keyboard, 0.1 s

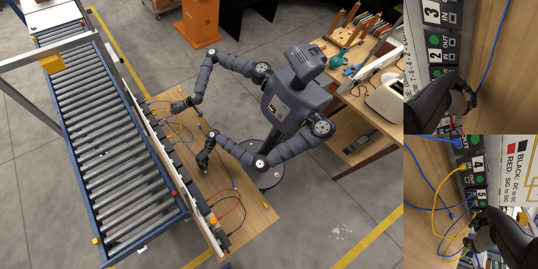R -202 1100 816, -39 75 53, -81 0 -59, 14, tips 15 26 125, 15 67 126, 7 43 75, -10 40 66, -21 39 60. L -8 1183 433, 21 74 -63, 95 1 32, 2, tips 15 -35 124, 16 -61 126, 6 -44 66, -10 -40 58, -21 -40 53. Base. Camera 1227, -2 87 49, 100 2 0

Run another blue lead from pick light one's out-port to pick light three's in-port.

R> d7 r1 s12 q1 L> d21 r3 s5 q1 x2 thumb 0 -2 0 index 0 1 0 middle 0 0 -1
